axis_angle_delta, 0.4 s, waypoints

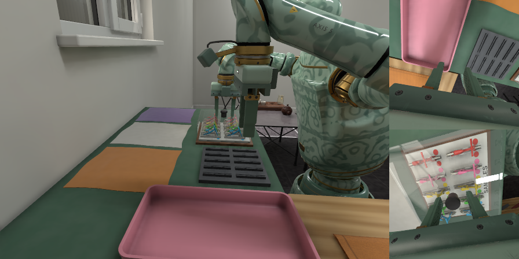R 490 17 91, 0 0 -100, -100 0 0, 50. L 466 460 195, -1 -1 -100, 5 -100 1, 42. Base. Camera 531 897 346, 8 -93 -35, -100 -9 1

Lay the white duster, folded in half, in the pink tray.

right position: 0.0 -0.1 4.9; rotation: -0.08 -0.97 -0.23 0.1
left position: 4.1 -8.4 -0.6; rotation: 0.00 0.00 -1.00 25.8
base: 0.0 0.0 0.0
